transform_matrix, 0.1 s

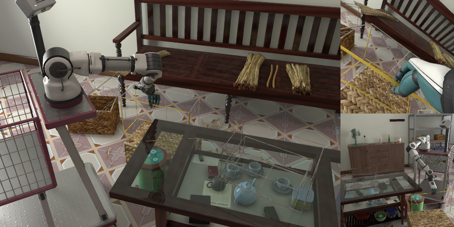R 838 198 -2, -6 -4 -100, 78 62 -7, 6, tips 15 36 125, 21 59 125, 4 55 126, -13 60 121. Camera 92 -1503 1155, 38 74 -55, 89 -46 -1
matrix: -0.623 0.780 -0.056 0.838 0.782 0.622 -0.039 0.198 0.005 -0.068 -0.998 -0.002; gripper: 0.006; thumb: 0.015 0.036 0.125; index: 0.021 0.059 0.125; middle: 0.004 0.055 0.126; ring: -0.013 0.060 0.121

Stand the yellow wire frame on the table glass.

matrix: -0.623 0.780 -0.057 0.837 0.782 0.622 -0.039 0.198 0.005 -0.069 -0.998 -0.003; gripper: 0.001; thumb: 0.015 0.041 0.125; index: 0.021 0.055 0.125; middle: 0.004 0.051 0.126; ring: -0.013 0.056 0.121
